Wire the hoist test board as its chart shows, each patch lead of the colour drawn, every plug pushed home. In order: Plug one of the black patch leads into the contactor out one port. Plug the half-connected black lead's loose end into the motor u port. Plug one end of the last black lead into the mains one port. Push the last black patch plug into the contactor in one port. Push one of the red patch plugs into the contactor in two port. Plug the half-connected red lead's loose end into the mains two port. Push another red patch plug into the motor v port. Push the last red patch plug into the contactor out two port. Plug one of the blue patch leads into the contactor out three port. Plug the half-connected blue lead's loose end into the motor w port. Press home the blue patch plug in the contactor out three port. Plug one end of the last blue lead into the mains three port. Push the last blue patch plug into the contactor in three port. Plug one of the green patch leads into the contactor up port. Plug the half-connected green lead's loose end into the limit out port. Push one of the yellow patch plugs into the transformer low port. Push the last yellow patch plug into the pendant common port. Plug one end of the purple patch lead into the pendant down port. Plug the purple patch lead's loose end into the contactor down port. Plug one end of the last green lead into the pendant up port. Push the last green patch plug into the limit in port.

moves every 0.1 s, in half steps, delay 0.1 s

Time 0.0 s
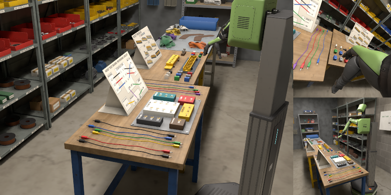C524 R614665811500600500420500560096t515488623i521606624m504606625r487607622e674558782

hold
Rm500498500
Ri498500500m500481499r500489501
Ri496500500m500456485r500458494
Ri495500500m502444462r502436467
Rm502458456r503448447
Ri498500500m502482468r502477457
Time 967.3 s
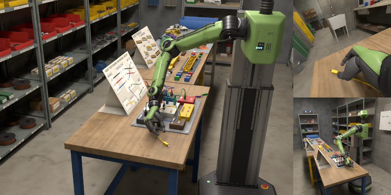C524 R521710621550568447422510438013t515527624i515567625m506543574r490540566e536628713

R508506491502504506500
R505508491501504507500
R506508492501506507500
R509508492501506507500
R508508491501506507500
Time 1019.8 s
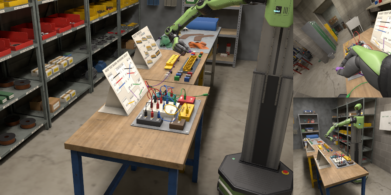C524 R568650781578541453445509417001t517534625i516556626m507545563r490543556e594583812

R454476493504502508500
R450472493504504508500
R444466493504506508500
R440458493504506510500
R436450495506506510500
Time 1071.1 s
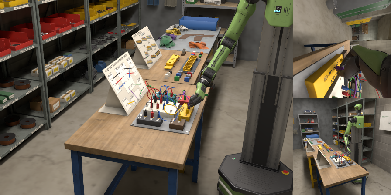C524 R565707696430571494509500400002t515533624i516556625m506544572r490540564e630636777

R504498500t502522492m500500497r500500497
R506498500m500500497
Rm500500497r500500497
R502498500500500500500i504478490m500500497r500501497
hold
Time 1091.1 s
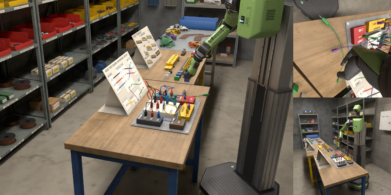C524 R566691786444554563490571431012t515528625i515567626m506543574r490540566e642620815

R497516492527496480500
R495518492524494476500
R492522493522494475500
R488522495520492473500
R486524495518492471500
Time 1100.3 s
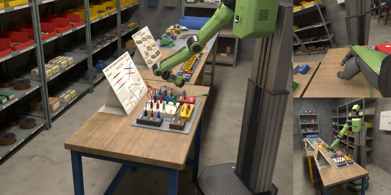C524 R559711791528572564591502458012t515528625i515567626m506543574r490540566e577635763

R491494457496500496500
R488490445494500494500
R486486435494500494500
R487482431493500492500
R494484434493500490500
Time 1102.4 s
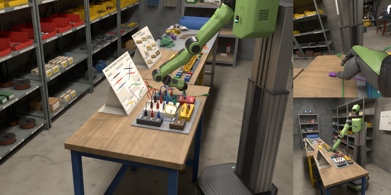C524 R562710769536572559590488459012t515528625i515567626m506543574r490540566e574634751

R503508512500498506500
R505508512
R507510512502498506500
R505510512502498506500
R507510514500498506500
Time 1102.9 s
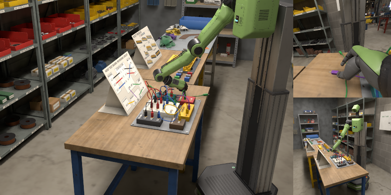C524 R563713772532573560591493460012t515528625i515567626m506543574r490540566e579638754

R507508514500498504500
R509508511502498504500
R507508510502498504500
R509506509500498504500
R507504510
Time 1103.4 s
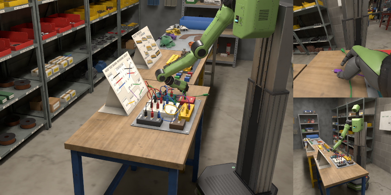C524 R564715775528574561592497461012t515528625i515567626m506543574r490540566e584641757

R507504508
R504504506
R504504504
R502504502500500502500
R502506502
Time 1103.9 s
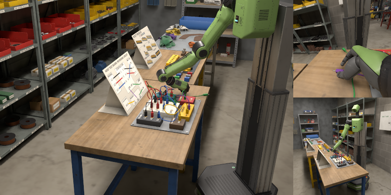C524 R566716777527574562592498462012t515528625i515567626m506543574r490540566e586642758

R500506502498498502500
R500508502498498502500
R500508502498498502500
R500508502498498502500
R500508502
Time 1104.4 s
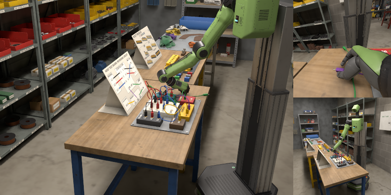C524 R566718778525575561593499463012t515528625i515567626m506543574r490540566e586642758

R502506502
R502504502
R502506500498498502500
hold
R502504500
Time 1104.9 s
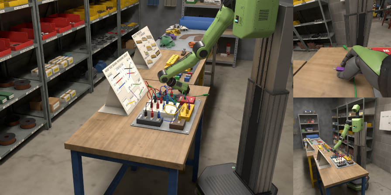C524 R566720778523576560593500464012t516528625i515567626m506543574r490540566e587642758

hold
Rt499506500i500495500
hold
Ri500494500
Rt499506500i501493500
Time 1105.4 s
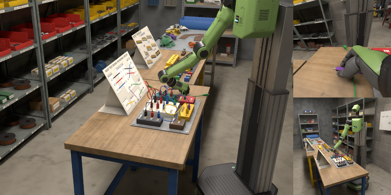C524 R566720778523576560593500464006t516532625i515563626m506544574r490540566e586642758

Rt499506500i501493500
Rt499506499i501493499
Rt499505498i501494498
Rt500514495i502486495m500500498r500500498
Rt500522491i503479491m500500497r500500497
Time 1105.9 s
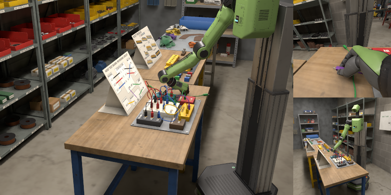C524 R566720778523576560593500464001t517535625i516558626m506544574r490540566e586642758

Rt501525490i504477490m500500497
R500502500m500500497r500500497
R502500500500502498500m500500497r500500497
R502496500502502498500t501523491m500500497
R502494500502502496500t501520493i504480492m500500497r500500497
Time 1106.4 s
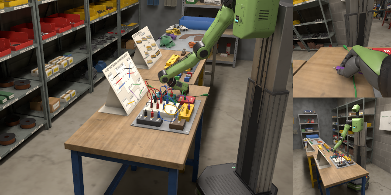C524 R566719778524576561593499464000t516536624i516558626m506544569r490540561e586642758

R504490500502502496500t500513495i502487495m500500497
R502488500504502496500t501511496i502489496m500500497r500501497
R500486500504504496500t501511497m500500497
R498486498504504496500m500500497r500501498
R496488496r500501498
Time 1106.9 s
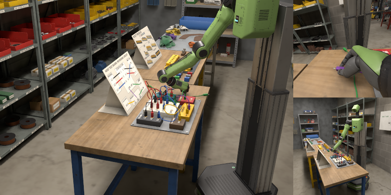C524 R567716778529573562592497461001t515535625i516558626m506544565r490542557e585641758

R494490496
R490492497500502500500t502512496m500501499r500501499
R490492495
R490492495500502498500
R492492495500502498500
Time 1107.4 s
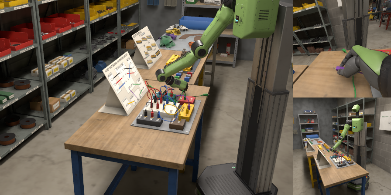C524 R565714777530573562592496460001t516535625i516558626m506545563r490543556e582640757

R492490495500502498500
R493490492502502496500
R493488492500504494500
R493488490500504494500
R493488490500502494500
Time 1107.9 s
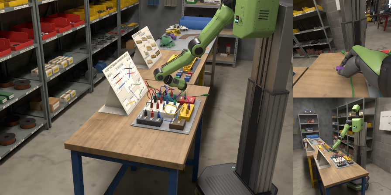C524 R563711775534571561590493458001t516535625i516558626m506545563r490543555e577636755

R493486490500502494500
R493484490500502494500
R495486492500502494500
R497490492500502496500
R498492494500502496500
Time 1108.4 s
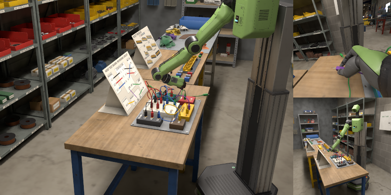C524 R562708773539570560589488456001t516535625i516558626m506545563r490543555e572633753

R498494496
Rt503511496
hold
hold
hold
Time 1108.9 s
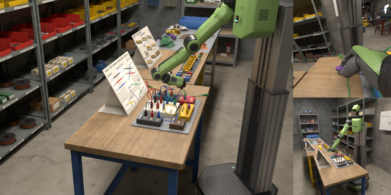C524 R561707773540569560589487456001t517535624i516558626m506545563r490543555e570631753

hold
R496506500502500506500
R492512503503498512500
R492518503503498516500
R492520503503496520500
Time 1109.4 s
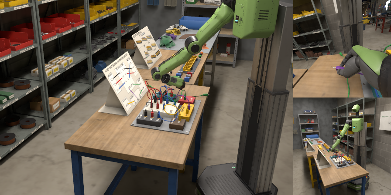C524 R560710773535571561590494456001t517535624i516558626m506545563r490543555e574634754

R490520503504496524500
R490520503504496526500
R490516501502496528500
R492512501502496528500
R496506498502498526500
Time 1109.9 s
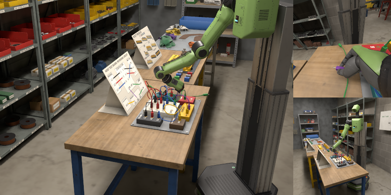C524 R556714774515575564590516459001t517535624i516558626m506545563r490543555e587643757

R498502498502498526500t500511497
R500498496500496526500
R504494494500496526500
R506490494500498526500
R507484491500498528500
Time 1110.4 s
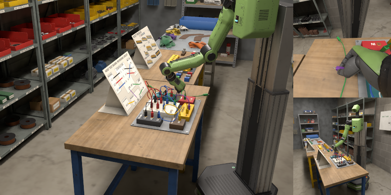C524 R556713772496577564584537461001t517535625i516558626m506545563r490543555e601648761

R509480491498498526500
R511476489498498526500
R513472489496498526500
R515468489496498526500t501513496i502488496
R519462489496498524500t501511496i501489496
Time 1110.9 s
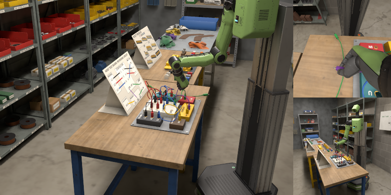C524 R558707769476575562573556461001t517535624i516558626m506545563r490543555e617651765

R521458487496498524500
R523454486494500526500t501512496i502487496
R525450486494500526500t501515496i502485495
R529446486492500525500t501517495i503483494
R531442486492498525500t501519493i503481492
